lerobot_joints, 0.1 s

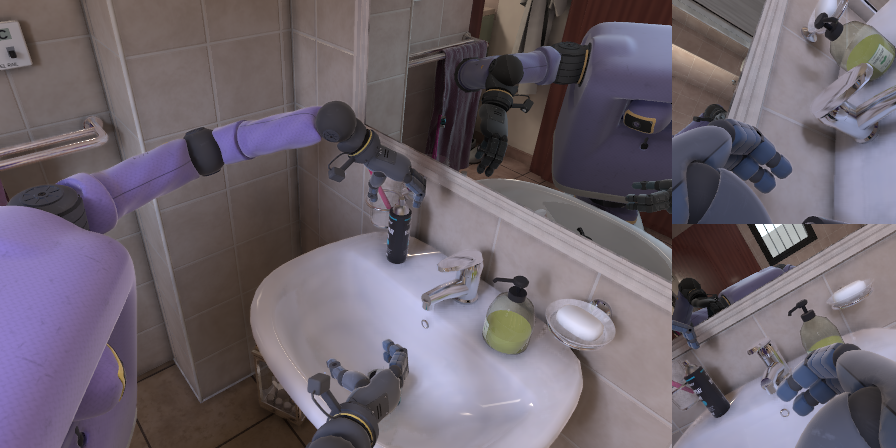R joints 75 21 -69 90 -105 24 -113, 582 89 941, -24 91 -33, 97 26 1, 71, tips 17 -3 105, 26 83 107, 7 83 107. L joints 98 57 -66 83 62 -72 5, 670 429 1009, 14 29 -95, -97 23 -8, 68, tips 17 2 106, 26 -82 107, 7 -82 107. Torso joints 227. Camera 524 -414 1531, 3 82 -57, 100 -3 1
{"right_j1.pos": 74.5, "right_j2.pos": 21.3, "right_j3.pos": -69.1, "right_j4.pos": 90.0, "right_j5.pos": -105.0, "right_j6.pos": 24.3, "right_j7.pos": -113.3, "right_grip.pos": 86, "right_thumb_x.pos": 16.9, "right_thumb_y.pos": -3.1, "right_thumb_z.pos": 105.5, "right_index_x.pos": 26.3, "right_index_y.pos": 83.3, "right_index_z.pos": 106.8, "right_middle_x.pos": 7.2, "right_middle_y.pos": 83.3, "right_middle_z.pos": 106.8, "left_j1.pos": 98.0, "left_j2.pos": 57.0, "left_j3.pos": -65.9, "left_j4.pos": 82.9, "left_j5.pos": 61.7, "left_j6.pos": -71.8, "left_j7.pos": 5.5, "left_grip.pos": 83, "left_thumb_x.pos": 16.7, "left_thumb_y.pos": 2.1, "left_thumb_z.pos": 105.5, "left_index_x.pos": 26.3, "left_index_y.pos": -81.9, "left_index_z.pos": 106.7, "left_middle_x.pos": 7.2, "left_middle_y.pos": -81.9, "left_middle_z.pos": 106.7, "t1.pos": 227.3}

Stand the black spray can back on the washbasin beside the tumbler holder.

{"right_j1.pos": 74.5, "right_j2.pos": 21.3, "right_j3.pos": -69.1, "right_j4.pos": 89.9, "right_j5.pos": -104.9, "right_j6.pos": 24.3, "right_j7.pos": -113.3, "right_grip.pos": 86, "right_thumb_x.pos": 17.0, "right_thumb_y.pos": -3.0, "right_thumb_z.pos": 105.5, "right_index_x.pos": 26.3, "right_index_y.pos": 83.5, "right_index_z.pos": 106.8, "right_middle_x.pos": 7.2, "right_middle_y.pos": 83.5, "right_middle_z.pos": 106.8, "left_j1.pos": 100.8, "left_j2.pos": 59.3, "left_j3.pos": -66.5, "left_j4.pos": 91.2, "left_j5.pos": 62.6, "left_j6.pos": -76.7, "left_j7.pos": 10.8, "left_grip.pos": 83, "left_thumb_x.pos": 16.8, "left_thumb_y.pos": 2.0, "left_thumb_z.pos": 105.6, "left_index_x.pos": 26.3, "left_index_y.pos": -82.1, "left_index_z.pos": 106.7, "left_middle_x.pos": 7.2, "left_middle_y.pos": -82.1, "left_middle_z.pos": 106.7, "t1.pos": 227.4}
